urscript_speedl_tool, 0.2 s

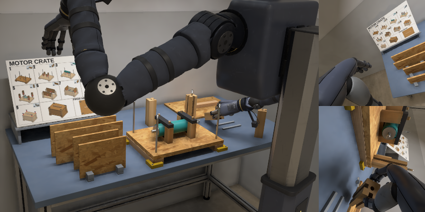R 322 655 1666, -29 54 79, -94 0 -34, 31, tips 15 23 124, 24 68 125, 6 69 125, -9 40 58, -21 40 53. L -266 243 1058, 0 100 0, 69 0 -72, 96, tips 15 12 123, 21 -106 124, 4 -106 125, -13 -107 122, -28 -104 102. Base. Camera 737, 2 35 94, 100 -4 0

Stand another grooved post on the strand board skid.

speedl(in_tool([-0.011, 0.000, -0.009, 0.00, 0.00, 0.00]), a=5) # right
rq_move(224) # right
set_thumb([0.000, 0.008, 0.000]) # right
set_index([0.000, 0.000, 0.000]) # right
set_middle([0.000, 0.000, 0.000]) # right
set_ring([0.000, 0.004, -0.006]) # right
set_little([-0.001, 0.002, -0.005]) # right
speedl(in_tool([0.000, 0.000, 0.000, 0.00, 0.00, 0.00]), a=5) # left
rq_move(0) # left
set_thumb([0.000, 0.000, 0.000]) # left
set_index([0.000, 0.000, 0.000]) # left
set_middle([0.000, 0.000, 0.000]) # left
set_ring([0.000, 0.000, 0.000]) # left
set_little([0.000, 0.000, 0.000]) # left
set_base([0.000, 0.000, 0.00])
